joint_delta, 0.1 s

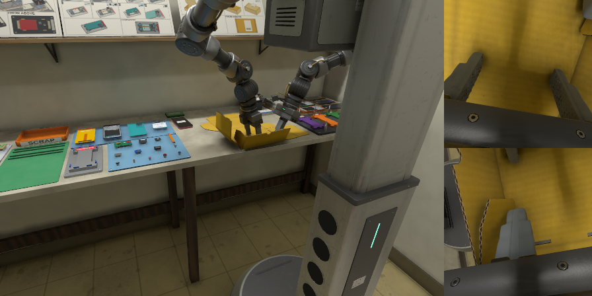R joints 50 29 -96 97 -43 -21 46, 378 -79 32, -2 44 -90, 100 6 0, 0. L joints 65 6 -117 80 -43 -16 72, 428 3 17, 1 -24 -97, -100 -4 0, 80. Torso joints 887. Base. Camera -470 547 463, 82 -36 -44, -40 -92 1

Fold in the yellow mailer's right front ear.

R507490500480489507502500 L492497496484508505489501 B500500500
